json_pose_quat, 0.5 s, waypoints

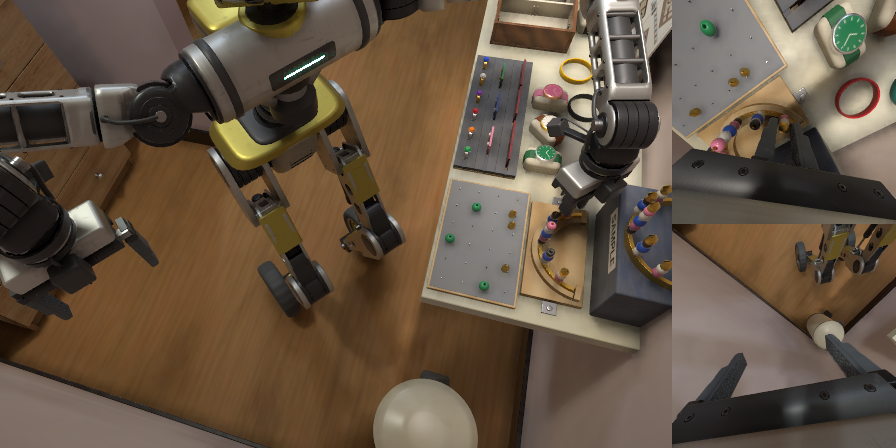R 252 -392 272, 0 0 -100, 0 100 0, 110. L 475 284 68, 0 0 -100, 14 99 0, 19. Base. Camera 627 -238 812, -43 20 -88, 56 82 -9
{"right": {"position": [0.252, -0.392, 0.272], "rotation": [0.000, 0.000, 1.000, 0.000], "gripper": 0.110}, "left": {"position": [0.475, 0.284, 0.068], "rotation": [0.000, 0.072, 0.997, 0.000], "gripper": 0.019}, "base": [0.000, 0.000, 0.000]}

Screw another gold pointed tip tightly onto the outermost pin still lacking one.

{"right": {"rotation": [0.000, 0.000, 1.000, -0.001]}, "left": {"rotation": [0.000, -0.448, 0.894, 0.001]}, "base": [-0.001, 0.000, 0.000]}
